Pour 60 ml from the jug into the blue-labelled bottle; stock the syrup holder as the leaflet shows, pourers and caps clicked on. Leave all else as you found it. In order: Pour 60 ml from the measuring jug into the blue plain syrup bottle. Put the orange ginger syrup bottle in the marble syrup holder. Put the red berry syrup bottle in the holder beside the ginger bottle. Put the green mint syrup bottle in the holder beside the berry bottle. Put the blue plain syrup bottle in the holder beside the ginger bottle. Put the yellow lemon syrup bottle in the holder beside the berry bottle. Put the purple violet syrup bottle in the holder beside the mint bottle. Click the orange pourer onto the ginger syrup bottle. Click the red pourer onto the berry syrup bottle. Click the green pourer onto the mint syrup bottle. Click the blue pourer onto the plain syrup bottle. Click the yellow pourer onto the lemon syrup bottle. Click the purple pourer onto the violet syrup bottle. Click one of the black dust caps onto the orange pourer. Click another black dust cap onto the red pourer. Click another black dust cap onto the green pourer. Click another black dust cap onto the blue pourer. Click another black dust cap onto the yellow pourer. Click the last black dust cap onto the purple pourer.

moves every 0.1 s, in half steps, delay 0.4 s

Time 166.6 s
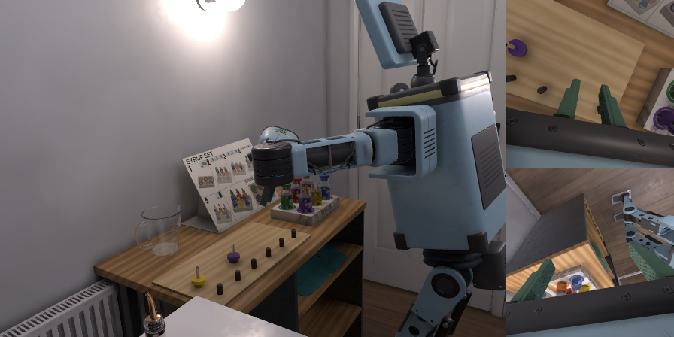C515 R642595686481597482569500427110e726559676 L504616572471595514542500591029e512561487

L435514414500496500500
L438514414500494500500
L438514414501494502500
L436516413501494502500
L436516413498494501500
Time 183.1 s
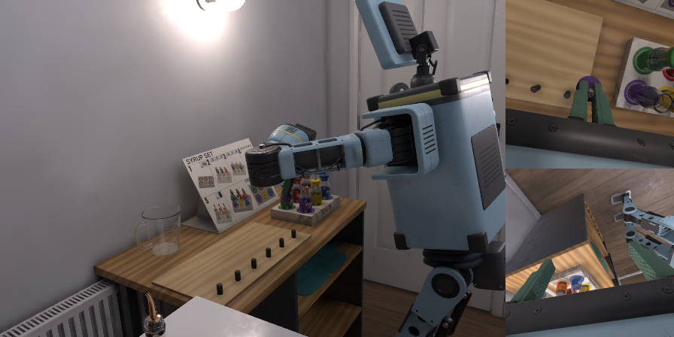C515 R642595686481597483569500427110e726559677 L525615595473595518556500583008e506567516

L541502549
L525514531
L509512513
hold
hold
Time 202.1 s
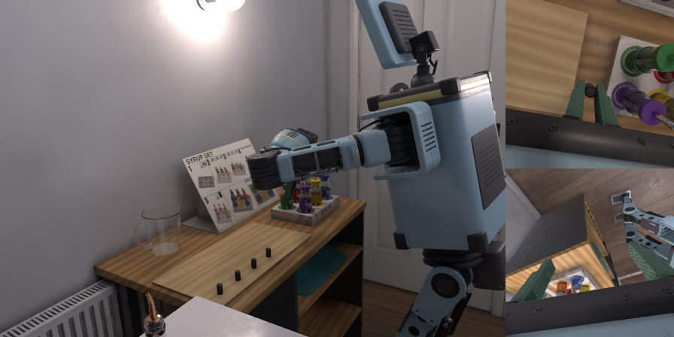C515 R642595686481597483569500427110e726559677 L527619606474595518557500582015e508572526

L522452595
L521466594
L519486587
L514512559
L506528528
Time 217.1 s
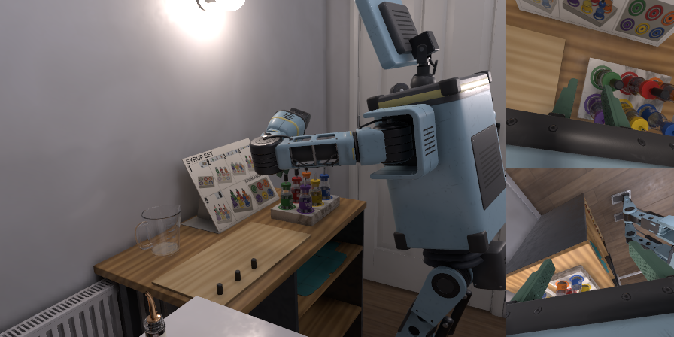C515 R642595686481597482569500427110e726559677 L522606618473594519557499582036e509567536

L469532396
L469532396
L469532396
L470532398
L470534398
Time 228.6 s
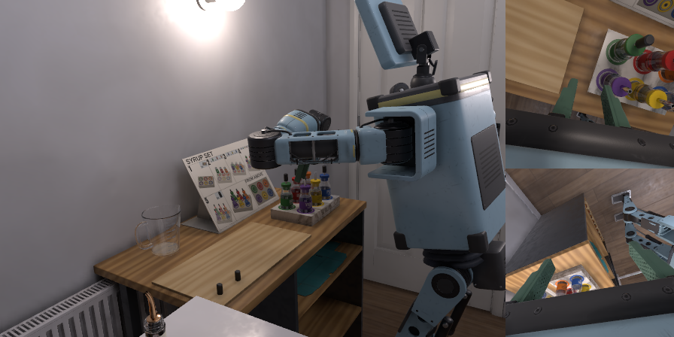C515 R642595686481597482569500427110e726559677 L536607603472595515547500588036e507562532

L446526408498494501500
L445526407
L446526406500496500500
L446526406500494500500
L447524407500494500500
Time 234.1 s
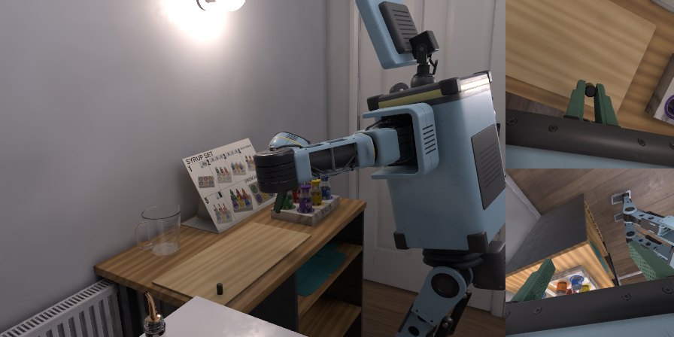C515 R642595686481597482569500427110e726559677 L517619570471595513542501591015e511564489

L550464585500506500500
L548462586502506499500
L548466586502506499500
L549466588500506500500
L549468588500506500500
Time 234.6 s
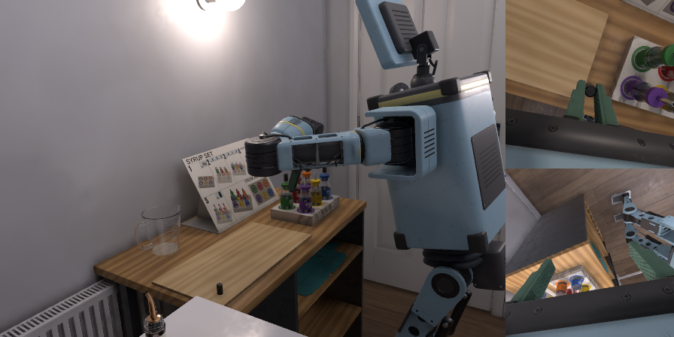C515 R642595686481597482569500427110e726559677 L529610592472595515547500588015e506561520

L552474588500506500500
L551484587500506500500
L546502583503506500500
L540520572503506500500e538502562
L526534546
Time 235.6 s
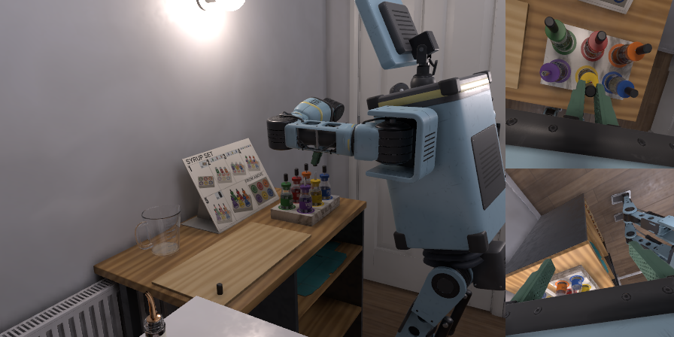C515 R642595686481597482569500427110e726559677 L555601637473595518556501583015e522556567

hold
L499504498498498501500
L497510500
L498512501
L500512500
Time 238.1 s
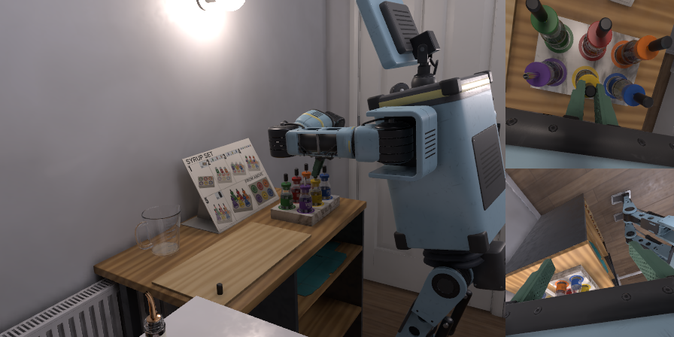C515 R643595685481597482569500427110e726559677 L555613638473595518556501583015e522562567

hold
L500500500499500498519
hold
L500500500
hold
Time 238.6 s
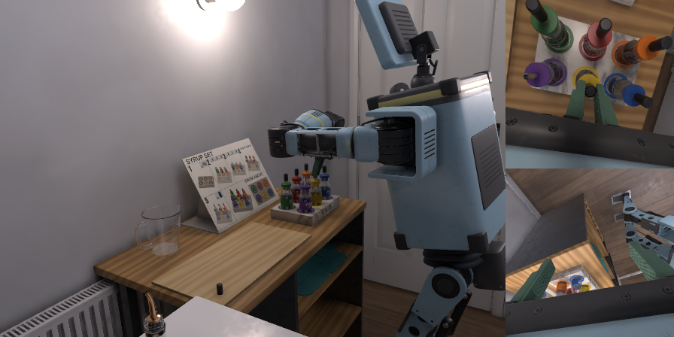C515 R643595686481597483569500427110e726559677 L555613638473594518556501583015e522562567

hold
hold
L500474500
L498446494500500500503
L481442467501498502500
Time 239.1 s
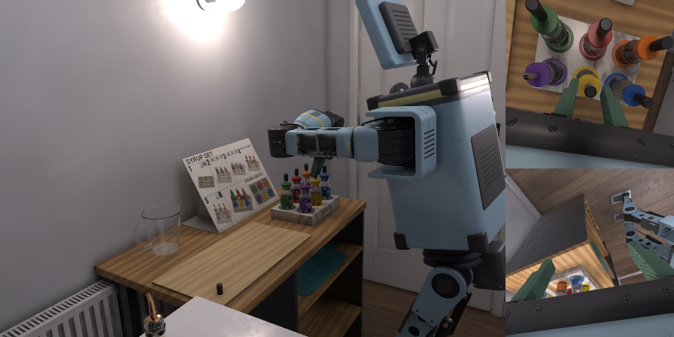C515 R642595686481597482569500427110e726559677 L555613638473595517556501583034e522563567

L463458435500496500500
L452480416500494500500
L447502407500494500500
L446514406500494500500
L447520407
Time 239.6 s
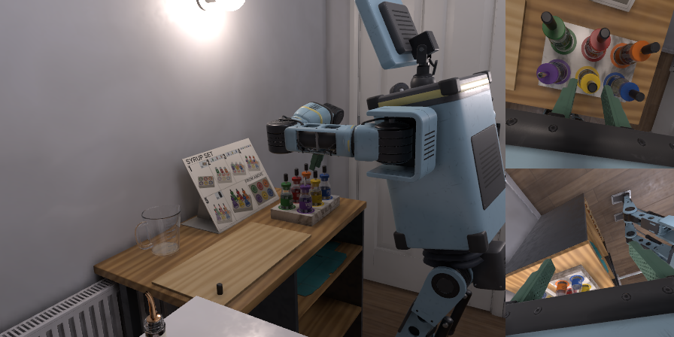C515 R643595686481597482569500427110e726559677 L554604635473595518556501583037e520558565

L446522408497494500500
L446524406497494500500e480506388
L447524407500494500500e490504384
L447524407500494500500
L446526408500494500500
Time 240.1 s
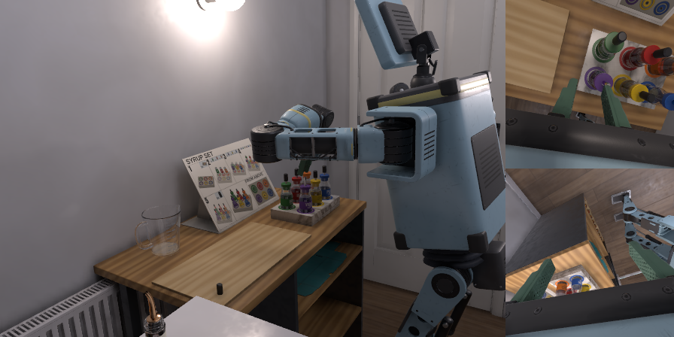C515 R642595686481597482569500427110e726559677 L539604611472594517552500585037e509559540

L446526408500494500500
L446522408498494501500
L447522407498494501500
L447524407500494500500
L447524407500494500500
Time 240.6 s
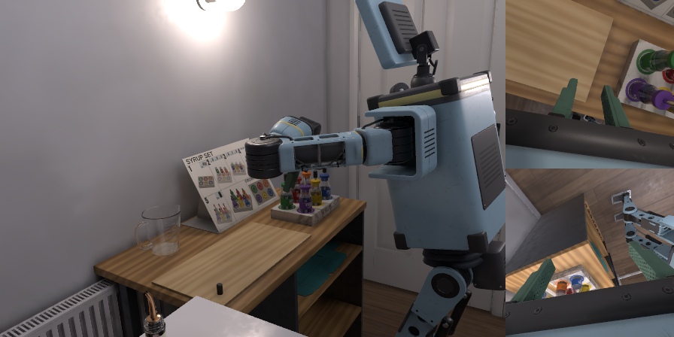C515 R642595686481597482569500427110e726559676 L526609588471595515547500588037e507562508

L447524407500494500500
L446524408
L445524407498494501500
L447522407
L447522407500494500500
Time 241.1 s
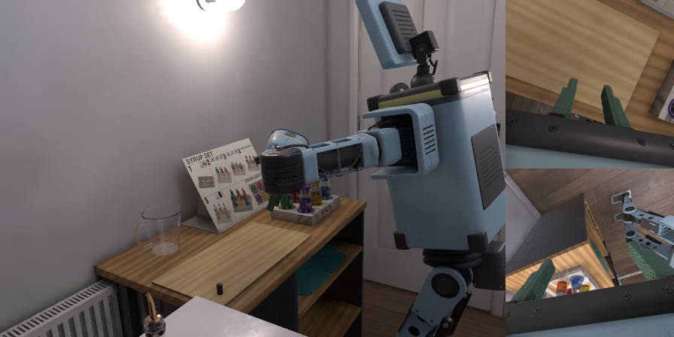C515 R642595686481597482569500427110e726559677 L510617560471595514542500591037e517562476

L447522407501494502500
L446522408501494502500e551490458
L447524407500494500500e544496468
L447524410500494500500
L449528409500494500500
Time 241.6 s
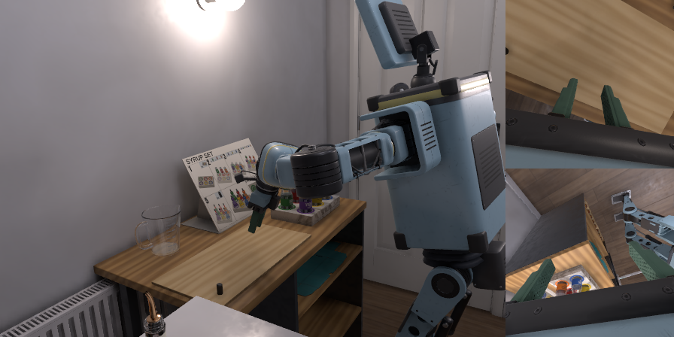C515 R642595686481597482569500427110e726559677 L497623538470595512538500592037e533557456

L449524413500494500500
L454528420498496501500
L465526441498496501500
L479522461
L490514483
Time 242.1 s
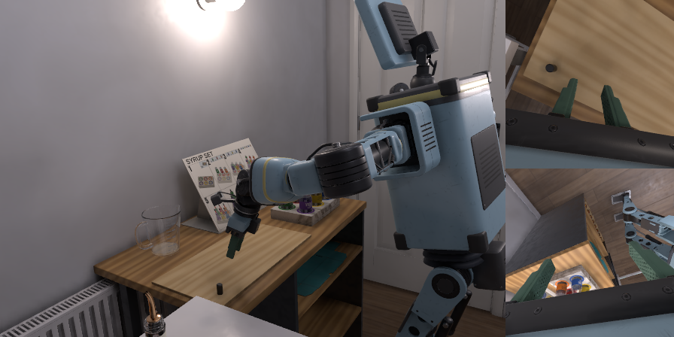C515 R642595686481597482569500427110e726559677 L480630510469595511532499595037e544555448

hold
L500500500
hold
L500504500
L500524500
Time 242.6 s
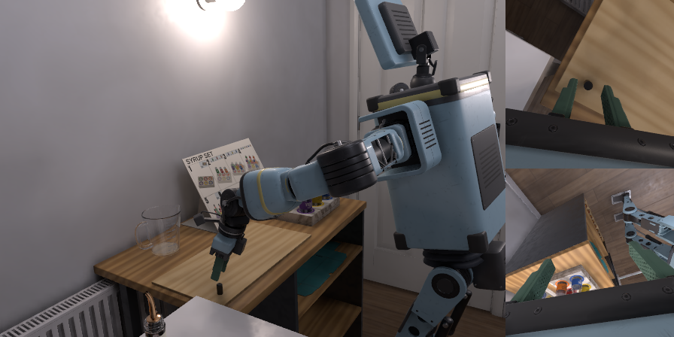C515 R642595686481597482569500427110e726559677 L472636496469595510530500596037e545554447

L500544500e488514507
L498550501
L497542500
L502528499500500500500
hold
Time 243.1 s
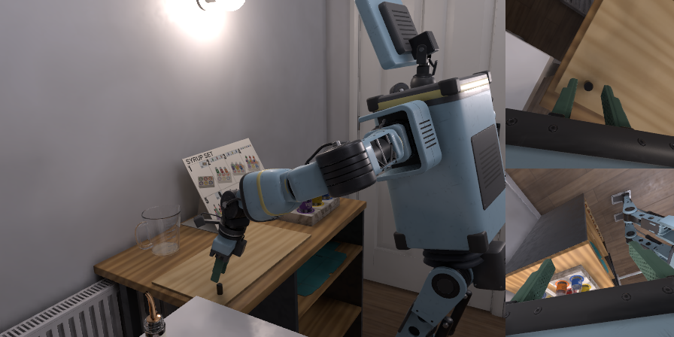C515 R643595686481597482569500427110e726559677 L472638496469595509530500596037e544554448

hold
L500500500500500500463
hold
hold
hold
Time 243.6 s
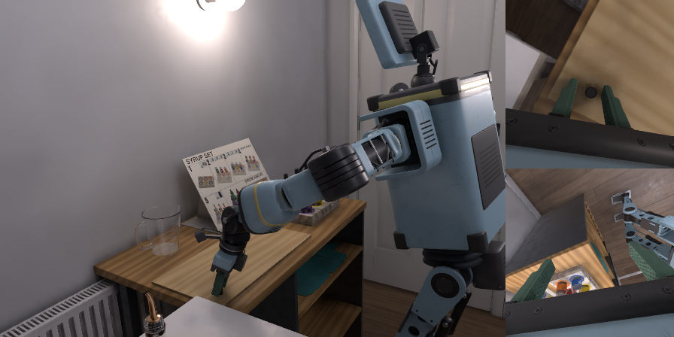C515 R642595686481597482569500427110e726559677 L472647496469595510530500596037e541556449

hold
hold
L509482516
L519464533500502500500
L532458558500504500500
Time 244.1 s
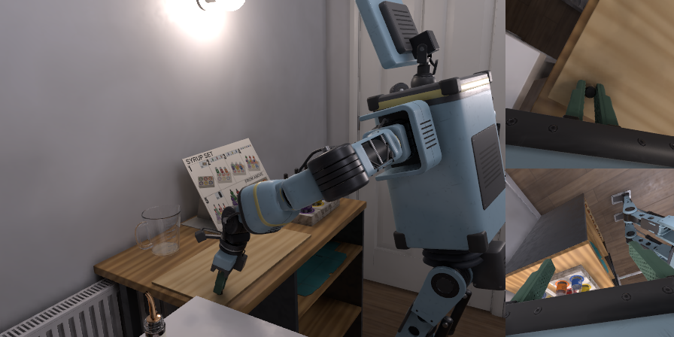C515 R642595686481597482569500427110e726559677 L472647496469595510530500596015e541556449

L545462579500506500500
L550466590500506500500
L550470590502506499500
L550470590502506499500
L550470592500506500500
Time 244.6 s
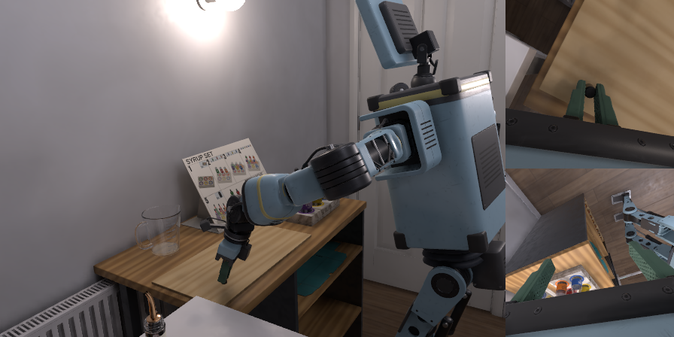C515 R642595686481597482569500427110e726559677 L475642501469594510530500595015e542555449

L550470592500506500500
L550470592500508497500
L551470591500508497500
L551472591500506500500
L551472591500506500500
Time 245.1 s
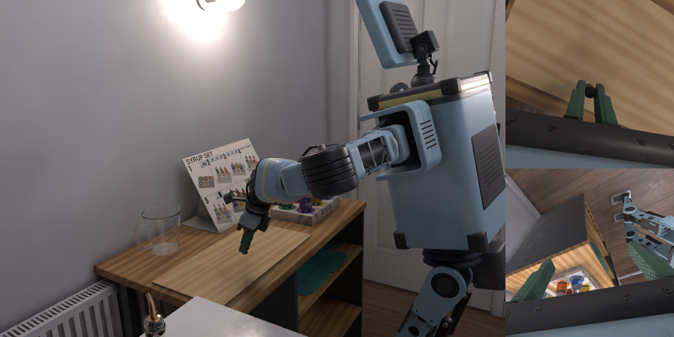C515 R642595686481597482569500427110e726559677 L490632527469594512536500593015e536557453

L551472591500506500500e442508580
L551470591500506500500
L549470591500506500500
L550472590500506497500
L551470591502508499500
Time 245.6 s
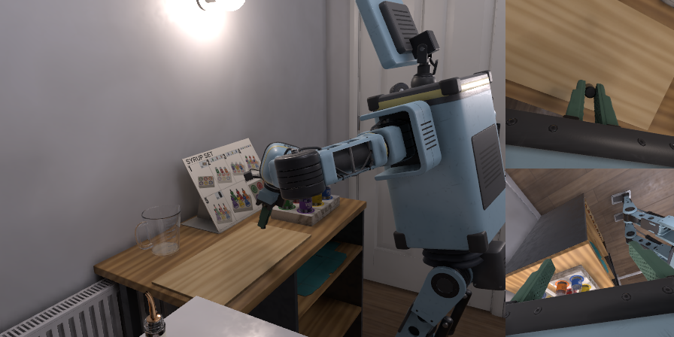C515 R642595686481597483569500427110e726559677 L504624552470594514542500591015e522562468

L551470591500508500500
L551470591500506500500e474490618
L551470591500506500500e484486618
L551472591500506500500e495488615
L551472591502506499500e505486612
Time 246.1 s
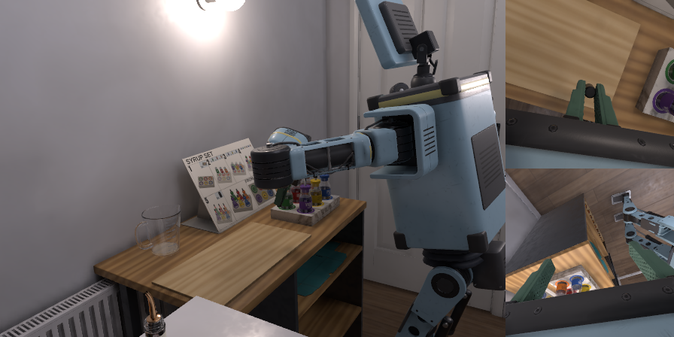C515 R642595686481597483569500427110e726559677 L518616577471594516547500588015e509563495

L550474590502506499500
L549476588500506500500
L546480583500506500500
L536490563502506499500
L524500540
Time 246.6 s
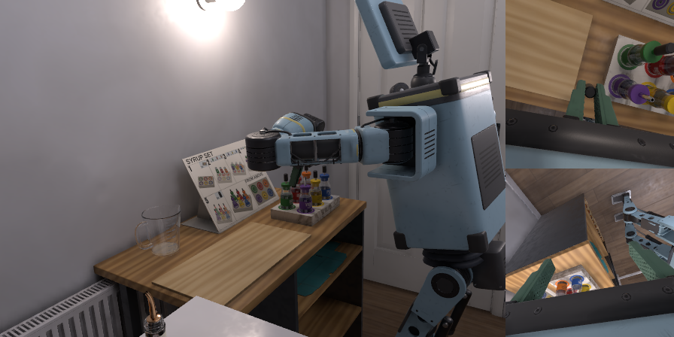C515 R642595686481597483569500427110e726559677 L531608599472594517552500586015e507560527

L511504519
hold
hold
hold
hold
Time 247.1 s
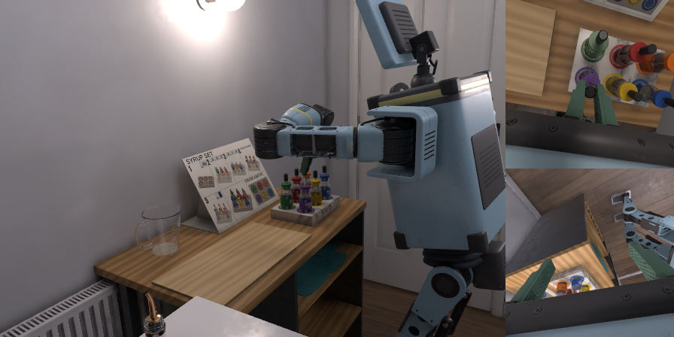C515 R643595686481597482569500427110e726559677 L543604620473595519556500583015e512558548

L498504501498500501500
L498508501
L498512501498502501500
L500512500
L500512500
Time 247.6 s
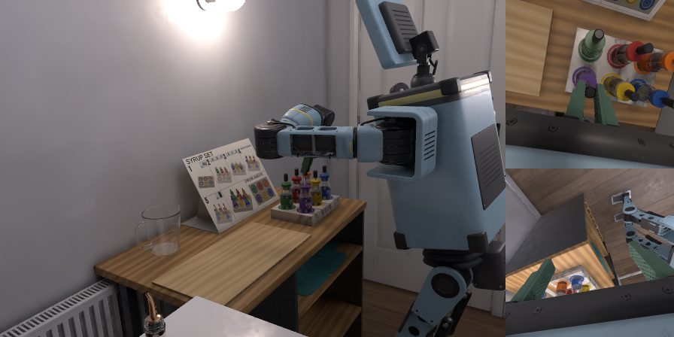C515 R642595686481597482569500427110e726559677 L543604621473594519556499583015e512558549

L500510500
L500512500
L499512498
L499512498
L500510500
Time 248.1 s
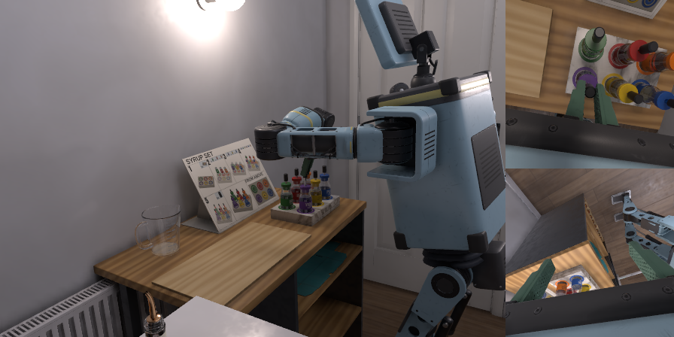C515 R642595686481597482569500427110e726559677 L543607621473594518557501582015e512559549

L500512500
L500512500
L500512500
L500510500
L500510500
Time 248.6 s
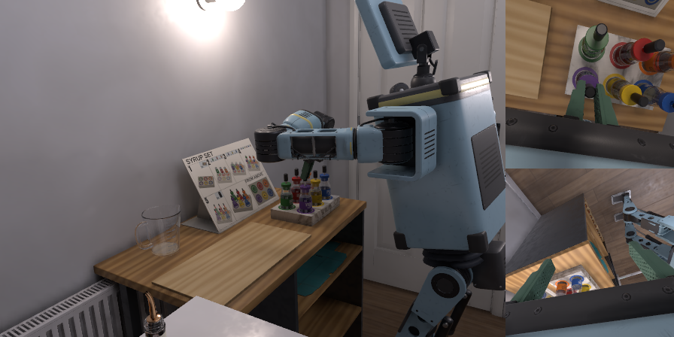C515 R642595686481597482569500427110e726559677 L543610621473594518557501582015e512561549

L500516500
L499520498
L499524498
L498500501500500500500
L500500500499500498500
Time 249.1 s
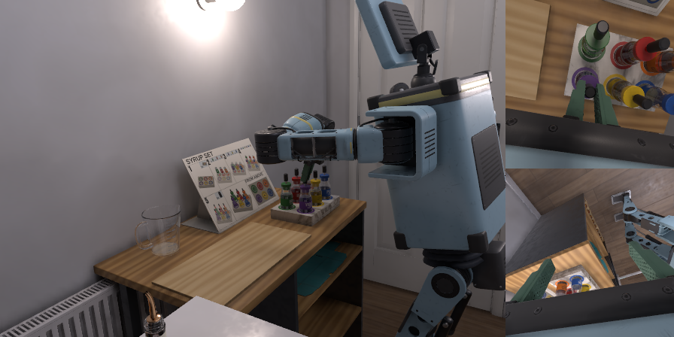C515 R643595685481597482569500427110e726559677 L543612621472594519557500582015e512562549

hold
hold
hold
hold
L500502500499500498519
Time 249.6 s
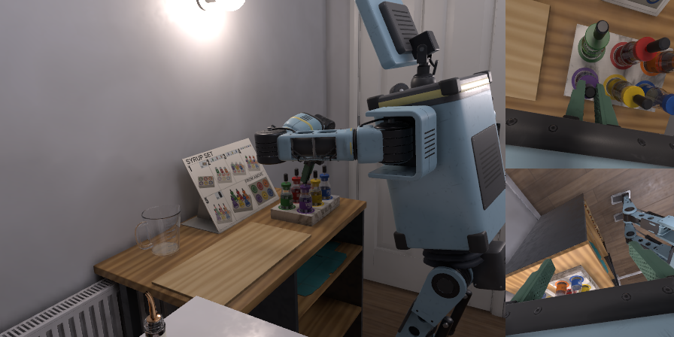C515 R642595686481597482569500427110e726559677 L543613621472594519557500582015e512563549

hold
L499500498
hold
hold
hold
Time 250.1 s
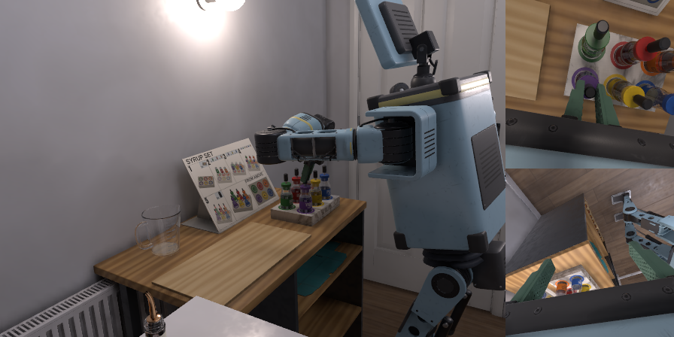C515 R642595686481597482569500427110e726559677 L543613621472594519557500582017e512563549

L501474502
L499446498500500500526
L490426483
L476422463
L459440441
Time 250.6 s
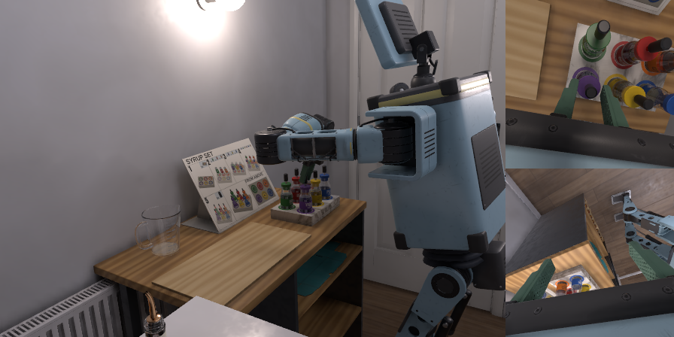C515 R642595686481597482569500427110e726559677 L543613621473595518557500582034e512563549

L449468423
L443482415
L442484414
L444486417
L449488423e503494402
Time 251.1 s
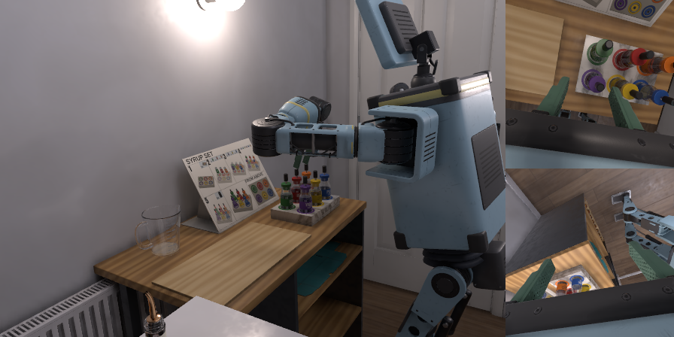C515 R643595686481597482569500427110e726559677 L539596616473594519557500582060e509554541

L461490439498500501500
L473492460
L487498482
hold
L500500500
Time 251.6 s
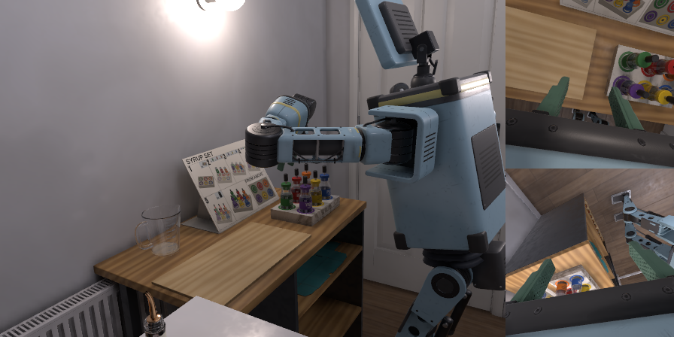C515 R642595686481597482569500427110e726559676 L523591591473595519557500582060e506554512

hold
hold
hold
hold
hold
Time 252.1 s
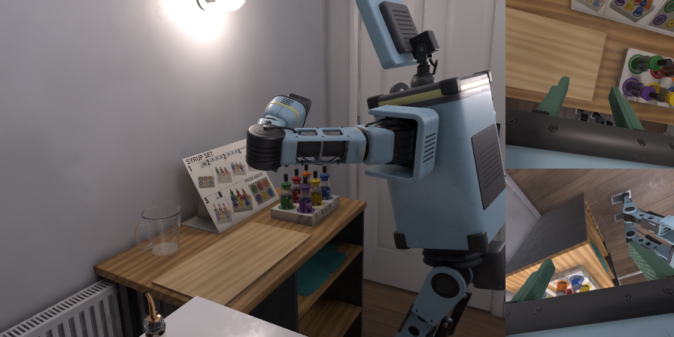C515 R642595686481597482569500427110e726559677 L519590586473595518557501582060e507553505

hold
hold
hold
hold
hold
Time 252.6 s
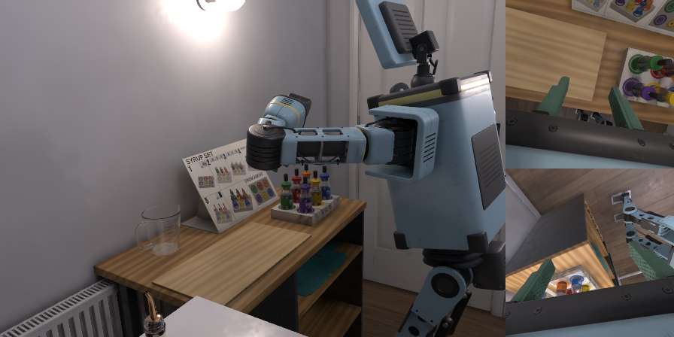C515 R642595686481597482569500427110e726559677 L519590586473595518557501582060e507553505

hold
hold
hold
hold
hold
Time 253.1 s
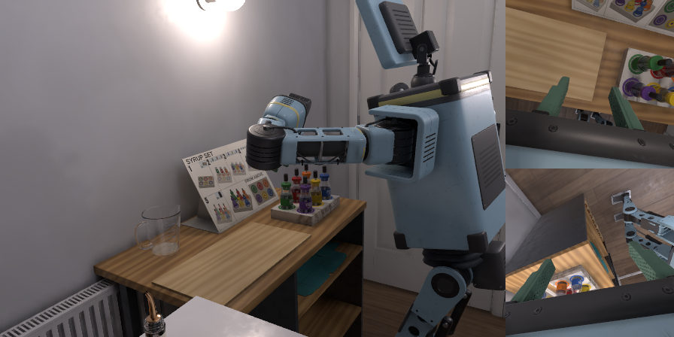C515 R642595686481597482569500427110e726559677 L519590586473595518557501582060e507553505

hold
hold
hold
hold
hold
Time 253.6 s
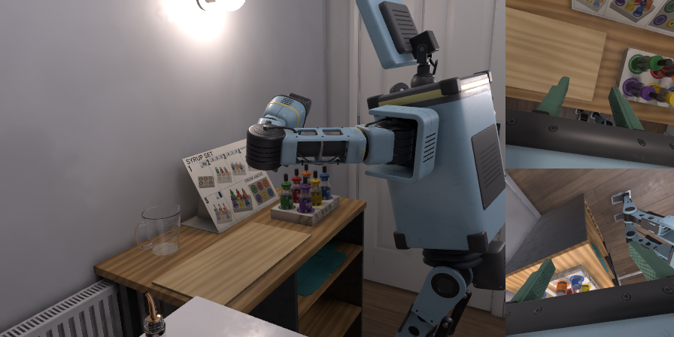C515 R642595686481597482569500427110e726559677 L519590586473595518557501582060e507553505

done
